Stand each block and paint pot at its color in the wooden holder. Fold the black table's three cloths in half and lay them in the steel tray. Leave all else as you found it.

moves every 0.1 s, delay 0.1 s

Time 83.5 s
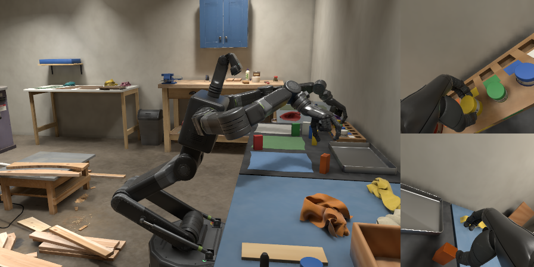C513 R617582557520597484575474439052t515513624i523581626m506580625r490540566l479539560e528562533 L689602715501600500401501516028t515477624i524433625m506435625r490457556l478458551e594565753

L499504501
L499504501
L499503501
L499503500e500499499
L499504500
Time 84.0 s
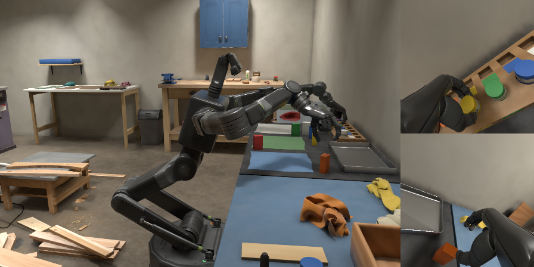C513 R617582557520597484575474439052t515513624i523581626m506580625r490540566l479539560e528562533 L689604715501600500401501515028t515477624i524433625m506435625r490457556l478458551e594566754

L498504500
L499499500t501479494i498512497m500509497
hold
hold
hold
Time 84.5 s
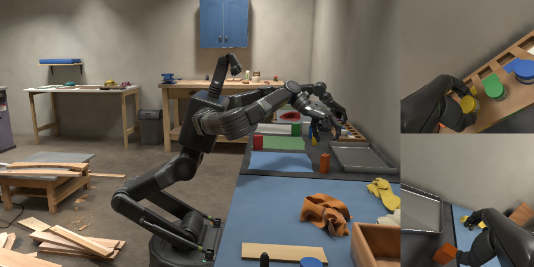C513 R617582557520597484575474439052t515513624i523581626m506580625r490540566l479539560e528562533 L689604715501600500401501515028t514477624i524433625m506434625r490457556l478458551e594565754

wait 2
Lt501480495i498511497
Lt501490498i499505499m500504499
Lt500501500i501500500m500500501
L498500501i500499500m500499500
Lt500501500i500498500m500498500
Lt500501500i500498500m500498499
Lt500503500i500497500m500497500
Lt500508500i500491500m500488500r500501502l500501503
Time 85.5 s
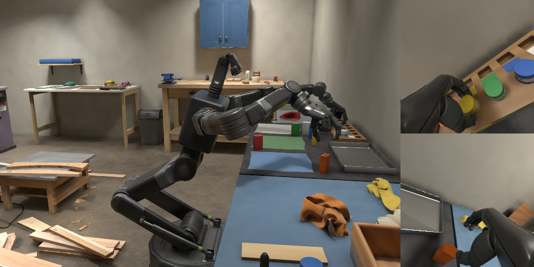C513 R617582557520597484575474439052t515513624i523581626m506580625r490540566l479539560e528562533 L689605715501600500401501515035t514480624i524430626m506431625r490457556l478458551e594565754

L499498500t501509500i500489500m500487500r500502506
Lt501505500r500501504l501503504
Lr500503504l501502503
Lr500502504l501501503
hold
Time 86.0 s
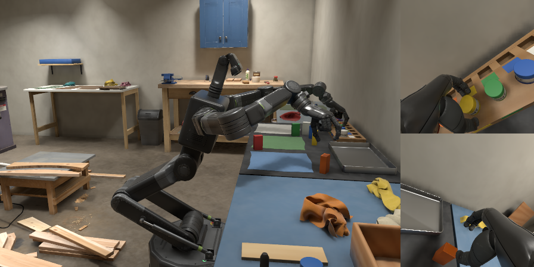C513 R617582557520597484575474439052t515513624i523581626m506580625r490540566l479539560e528562533 L689604715501600500401501515054t515488624i524419626m506418625r490460562l479461556e594565754

L499497500m500501500r500500502l500500502
L499494500r500500502l500500502
L499487501
L499479501r500499501
L499473500
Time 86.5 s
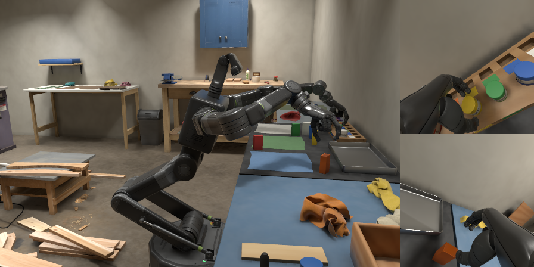C513 R617582557520597484575474439052t515513624i523581626m506580625r490540566l479539560e528562533 L689601715501600500401501516054t515488624i524419626m506419625r490460566l479461559e594564753

L499472500
L499479500
L499488501
hold
hold
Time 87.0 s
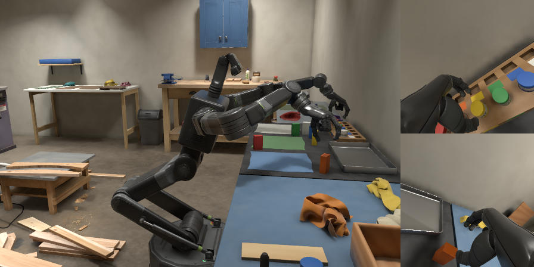C513 R617582557520597484575474439052t515513624i523581626m506580625r490540566l479539560e528562533 L689593715501600500401501515054t515488624i524419626m506419625r490460566l479461559e594561751

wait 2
L493497496500500499500
L487494490500500498500t500499500i500501500
L478489481499500496500
L471487474499500495500m500501500e492492514
L466488468499502495500e490490514
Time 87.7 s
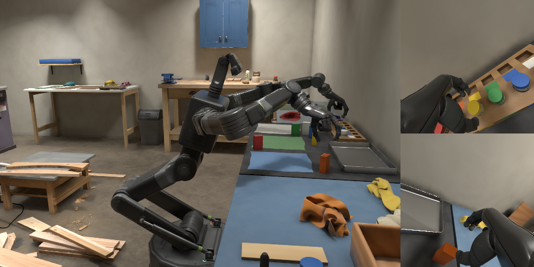C513 R617582557520597484575474439052t515513624i523581626m506580625r490540566l479539560e528562533 L685591711503600500401503515053t515487624i524419626m506419625r490460566l479461559e593560754

L464491463499503495500e493494510
L465495461498504495500e496497506
L466499461498504495500t500499500m500501500e498499503
L467498461498505495500e499497500
L465499461498505495500e501497497
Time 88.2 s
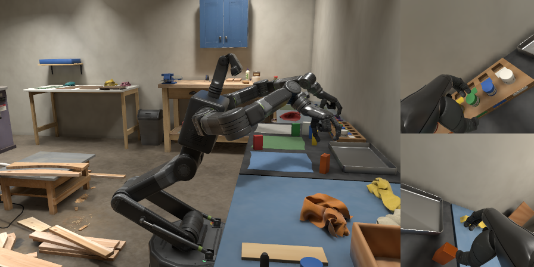C513 R617582557520597484575474439052t515513624i523581626m506580625r490540566l479539560e528562533 L670588694512599498403512519052t515487624i524420626m506420625r490460566l479461559e589557760

L465499460498505495500
L466500461498505495500
L466499461498505495500i500501500
L466499461498505495500
L466499461499505495500e506494485
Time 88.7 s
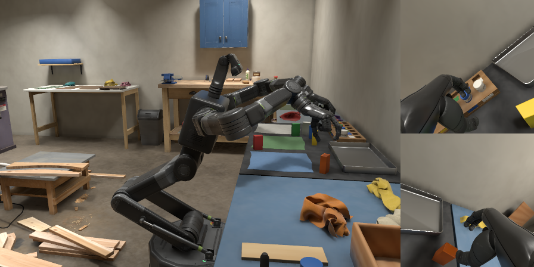C513 R617582557520597484575474439052t515513624i523581626m506580625r490540566l479539560e528563533 L655588675521598494406522527051t515486624i524420626m506420625r490460566l479461559e590556758

L467502462499505495500
L470510466499505495500
L475520472498504496500
L484530483
L493534493e506515495
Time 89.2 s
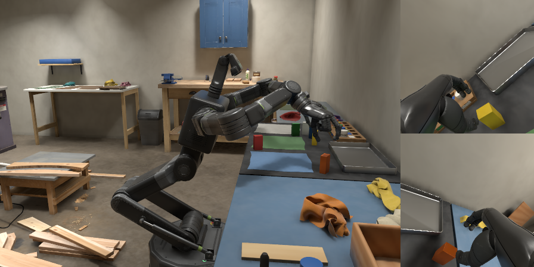C513 R617582556520597484575474439052t515513624i523581626m506580625r490540566l479539560e528563533 L640593656529595489411531533051t515486624i524420626m506420625r490460566l479461559e594557749

L499528500
L499518502
L499508501
L499502501
hold
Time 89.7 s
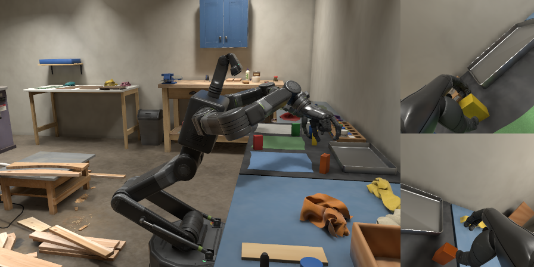C513 R617582557520597484575474439052t515513624i523581626m506580625r490540566l479539560e528562533 L639603655529595489411531534051t515486624i524420626m506420625r490460566l479461559e595561749

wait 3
L500499502
hold
L500499502
hold
hold
Lt500495500i500505500m500505500
hold
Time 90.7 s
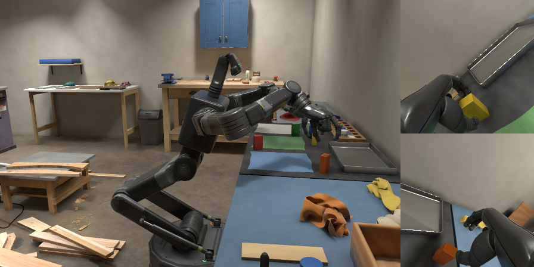C513 R617582557520597484575474439052t515513624i523581626m506580625r490540566l479539560e528562533 L639603656529595489411531534051t515486624i524420626m506420625r490460566l479461559e595561749

Li500506500m500505500
Lt500496500i500506500m500505500
Li500506500m500505500
Lt500496500i500506500m500505500
Lt500496500i500506500m500505500
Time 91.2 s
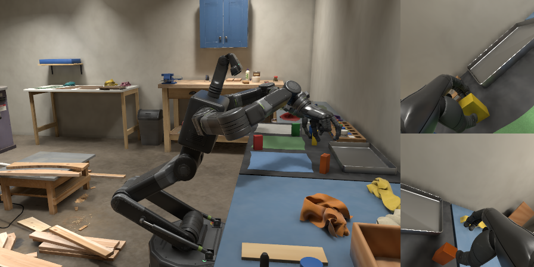C513 R617582557520597484575474439052t515513624i523581626m506580625r490540566l479539560e528562533 L639603656529595489411531534034t515479624i524431626m506430625r490460566l479461559e595561749

Lt500496500i500506500m500505500
Lt500496500i500506500m500505500
Lt500496500i500506500m500505500
Lt500501500i500502500m500505500
Lm500506500
